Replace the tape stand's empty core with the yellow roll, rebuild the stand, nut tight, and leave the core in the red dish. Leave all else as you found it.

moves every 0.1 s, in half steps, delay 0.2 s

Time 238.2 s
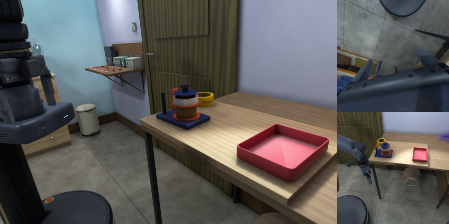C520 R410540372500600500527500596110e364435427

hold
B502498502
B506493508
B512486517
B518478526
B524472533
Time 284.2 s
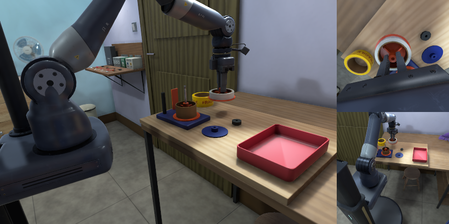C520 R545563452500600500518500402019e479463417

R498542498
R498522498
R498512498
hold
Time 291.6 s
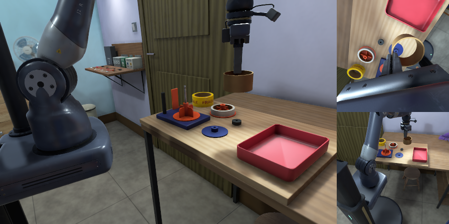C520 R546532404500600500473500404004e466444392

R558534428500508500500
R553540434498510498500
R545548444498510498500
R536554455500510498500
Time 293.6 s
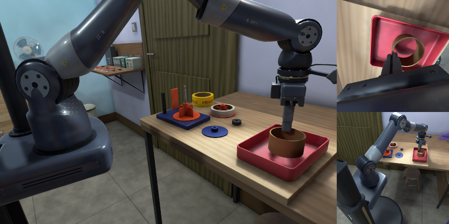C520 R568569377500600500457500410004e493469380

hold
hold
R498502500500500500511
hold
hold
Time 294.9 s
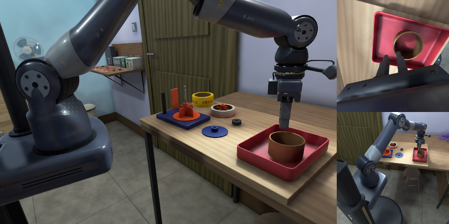C520 R566563383500600500457500410030e490465384

R464488601500500500540
R462492600500500500540
R463494598500500500540
R465496599502500500540
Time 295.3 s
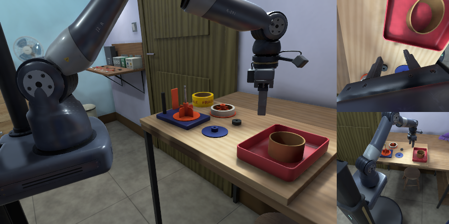C520 R559560404500600500457500410066e485460395

R465496599
R464498601
R464498601
R465500599
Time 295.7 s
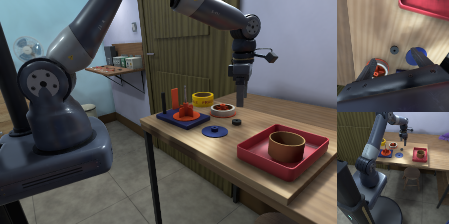C520 R553560423500600500457500410097e482459402

R465500597
R465500599
R465500597
R465500599
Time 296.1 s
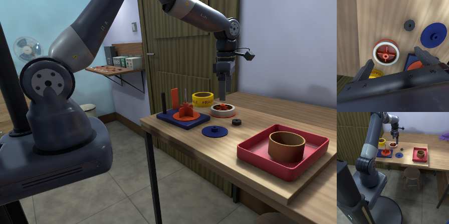C520 R545560446500600500457500410110e478459413

R465502597
R466504591
R471506580
R475508568
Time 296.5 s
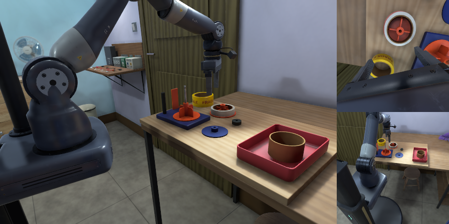C520 R537561468500600500457500410110e475463424

R481510553
R486510538
R491510523
R494508511
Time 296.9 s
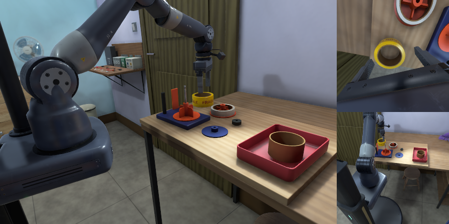C520 R532563484500600500457500410110e474468432

hold
hold
hold
hold
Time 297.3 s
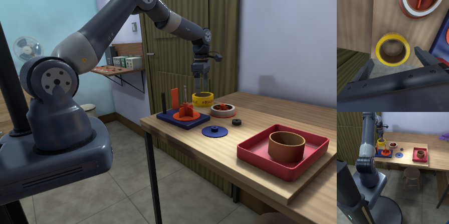C520 R531565487500600500457500410110e474470435

R503512497
R503528497
R501532496
R498526498
R498514498
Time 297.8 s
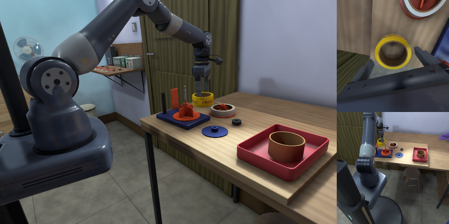C520 R531569487500600500457500410110e475472435

hold
hold
R500498498500500500496
hold
R498498498500500500496
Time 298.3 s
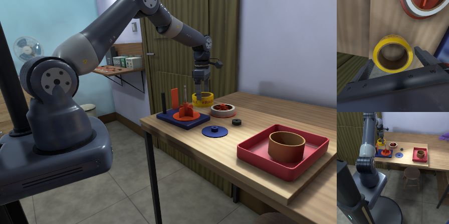C520 R531572487500600500457500410110e475473436

R498498498500500500496
hold
R498498498500500500496
hold
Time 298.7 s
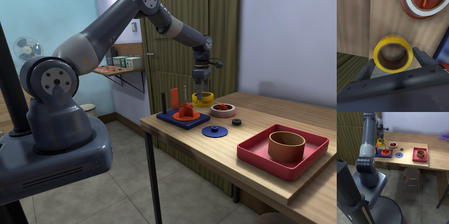C520 R531572487500600500457500410102e475474436

R498498498500500500496
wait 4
R500486498
R498470498
R497440495
R496412491
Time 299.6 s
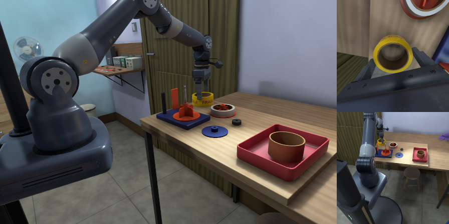C520 R531571487500600500457500410098e475473436

R492398482
R486394470
R477400454
R468410438
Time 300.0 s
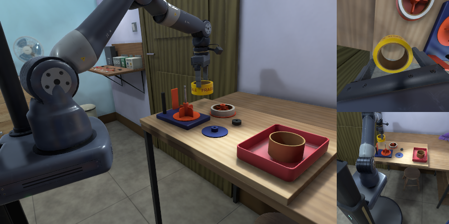C520 R530555485500600500457500410098e471465432

R461428422
R457446411
R452464406
R451480404
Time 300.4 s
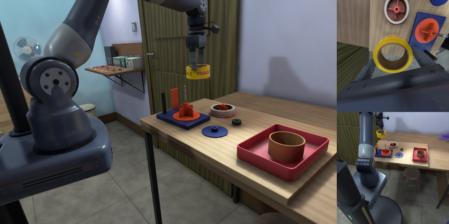C520 R524535473500600500457500410098e462450420

R454492408
R460500418
R467506434
R472510447
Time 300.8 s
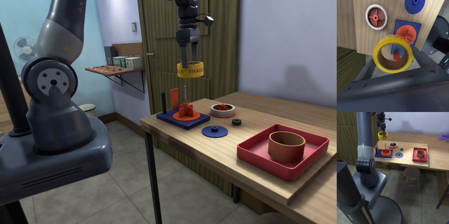C520 R514530453500600500457500410098e450439406

R483518464
R490526478
R494540491
R498552498
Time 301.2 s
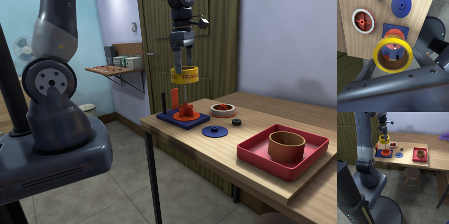C520 R508533441500600500457500410098e444435400

R500562498
R500566498
R500562500
R498556500
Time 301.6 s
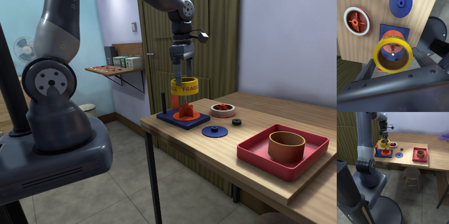C520 R507547440500600500457500410098e450438403

R498536498
R498520498
hold
R500500498
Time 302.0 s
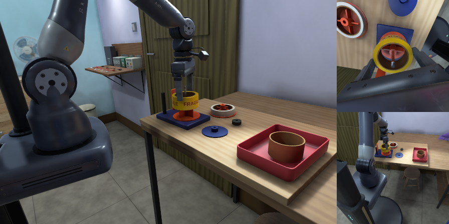C520 R507557440500600500457500410098e454441406

hold
hold
R498516500
R498536500
R500538500
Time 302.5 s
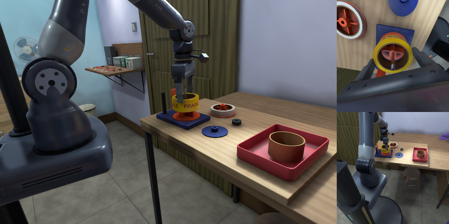C520 R508558440500600500457500410098e455441406

R500528498
R498514498
hold
hold
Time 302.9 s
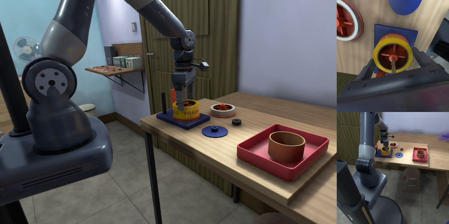C520 R508566440500600500457500410098e459444409

R498504498500502500512
hold
hold
hold
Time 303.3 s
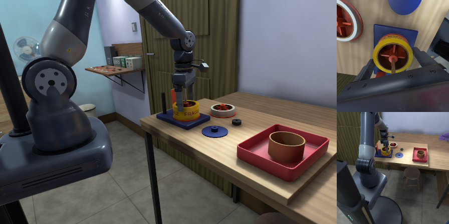C520 R507566440500600500456500410106e459444409

R498490498
R498474498
R498454500
R498432500
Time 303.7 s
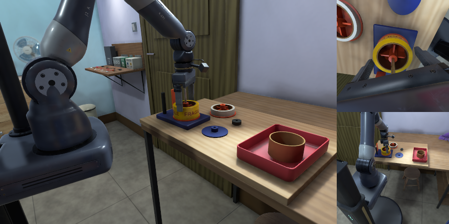C520 R507565440500600500456500410110e459444409

R498418498
R500414498
R510426502500496500460
R527444508500490500460
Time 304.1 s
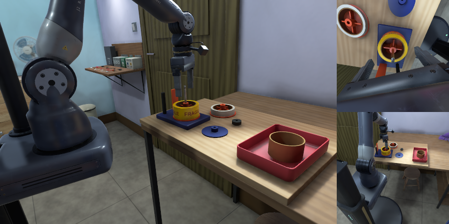C520 R507550440500600500456500410110e452439405

R552466515500484500460
R577484522500478500460
R588498527500474500460
R588512527500472500460
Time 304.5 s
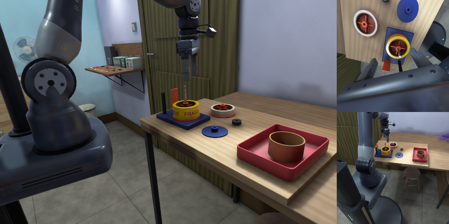C520 R518539443500600500467500406080e454440405

R582524526500472500464
R571538521500474500500
R557550518500474498500
R546562514502472498500
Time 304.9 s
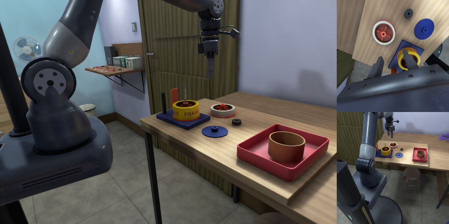C520 R537544449499600499487499401044e469451411

R535570509502472498500
R523578505500474498500
R512566502500478498500
R504546501500482498500
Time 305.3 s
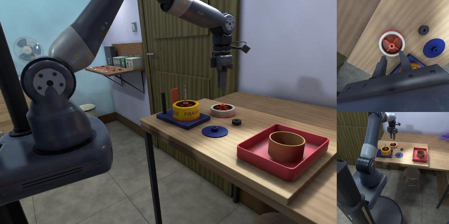C520 R545560452500600500508500400035e479461416

R498524500500488500500
R498508500
hold
hold
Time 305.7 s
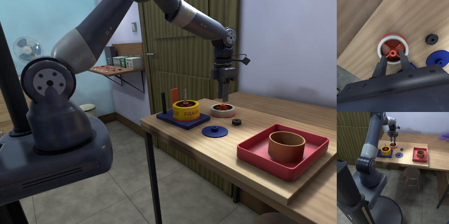C520 R545567452500600500518500402035e481465417

R498512498
R498526498
R500534498
R500530498
R498518498
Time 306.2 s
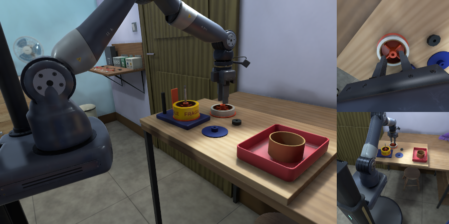C520 R545570452500600500518500402035e482466418

hold
R498498500
R498498500500500498465
hold
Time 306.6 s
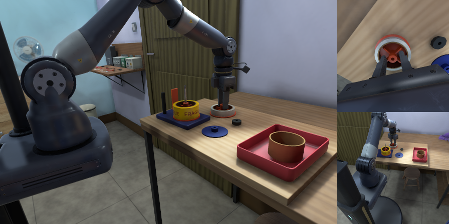C520 R546575452500600500518500402035e483468418

hold
hold
hold
hold
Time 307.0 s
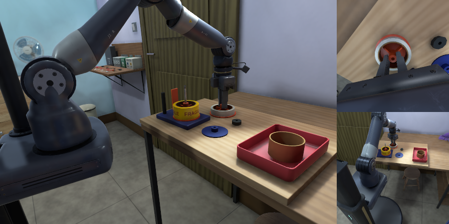C520 R545575452501600500518500402020e483468418

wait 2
R498488498
R498472498
R498446498
R495422497
R489406496
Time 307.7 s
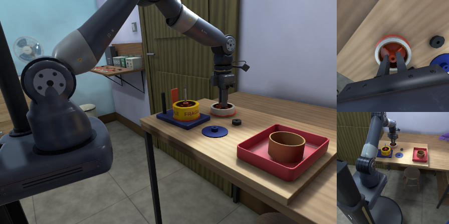C520 R545572452500600500518500402019e482467418

R483400494
R473402490
R460408485
R445416480
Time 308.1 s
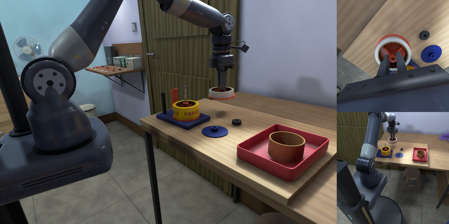C520 R543553451501600500518500402019e475457414

R433432478
R422450473500500502500
R414468472
R418486472
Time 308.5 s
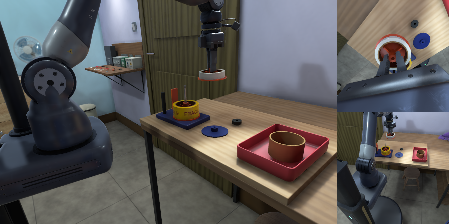C520 R532535448501600500518500402019e462446408

R427498476
R443506482
R456512485
R470518487
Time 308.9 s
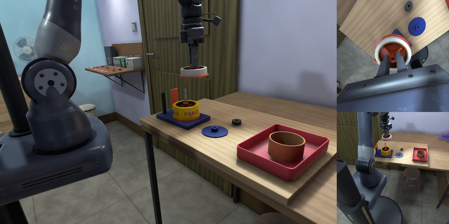C520 R515531442500600500518500402019e448437402

R481524492
R493526496
R498524500
R500518498
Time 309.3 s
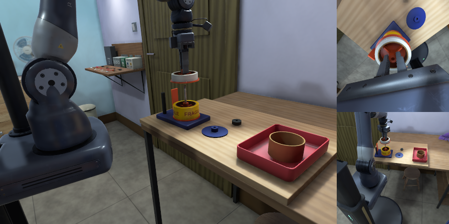C520 R508535440500600500518500402019e444436400

R500512498
R498506498
hold
hold
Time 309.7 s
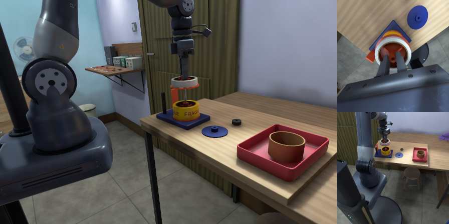C520 R508540440500600500518500402019e446436401

R500506500
R500514500
R500510498
R500502498
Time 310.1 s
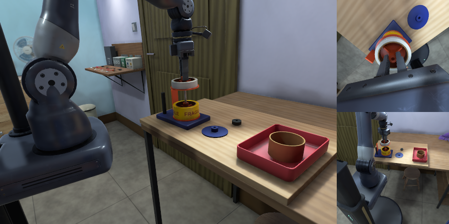C520 R508541440500600500518500402019e447436401

hold
R498500498
R498504498
R500506498
R500504500
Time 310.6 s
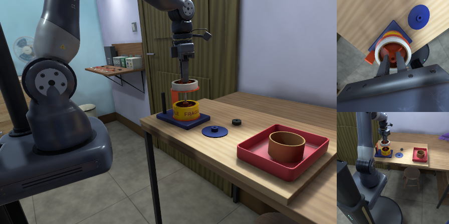C520 R508542440500600500518500402019e447437402

hold
R498500498
hold
R500500498
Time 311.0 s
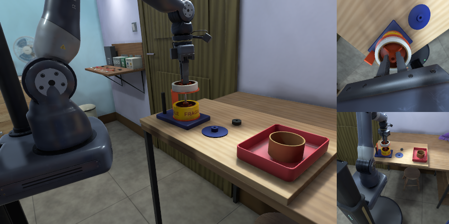C520 R508543440500600500518500402019e448437402

R500512500
R498530500
R498546498
R500550498
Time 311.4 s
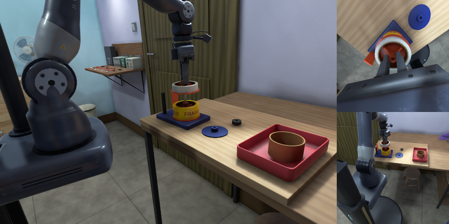C520 R508545440500600500518500402019e449437402

R500540498
R498524498
R498510498
hold
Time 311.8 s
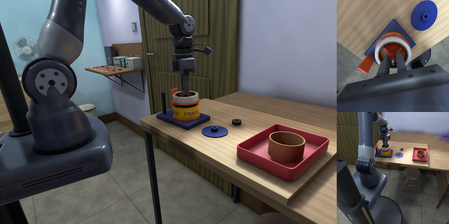C520 R508555440500600500518500402019e453440406

hold
R498502498500500500516
hold
hold
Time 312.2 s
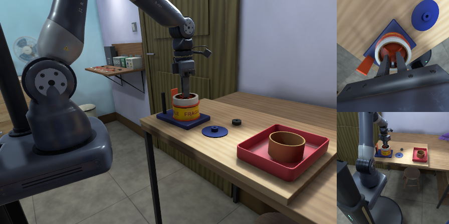C520 R508556440500600500518500402019e454440406

R500498500
R500490500
R498476500
R498456498
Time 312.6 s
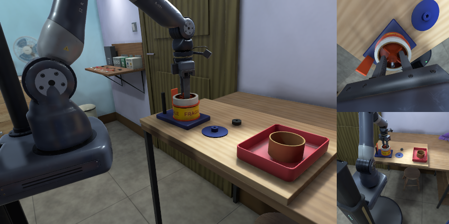C520 R508556440500600500518500402035e454441406

R498436498
R507432487500502500503
R521444468500504500500
R539466443500506500500
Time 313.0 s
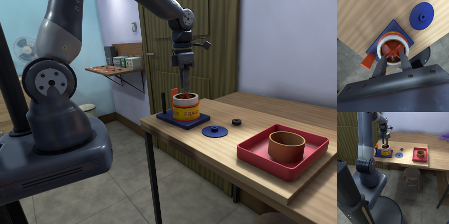C520 R508547440500600500518500402035e449438403

R553488421500510500500
R559514416500512500500
R555538424500514500500
R544560436500514500500
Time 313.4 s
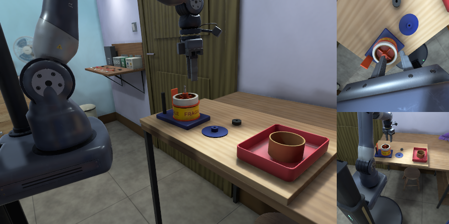C520 R516539428500600500513500401038e449437398

R535580448500512500500
R526594463498512500500
R515600477498514500500
R507586487500512498500
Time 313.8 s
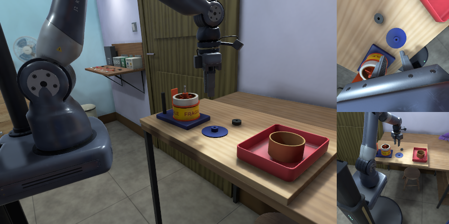C520 R527555413500600501502501400038e464444396

R501558494500508498500
R498532498500506500500
R498512500
hold
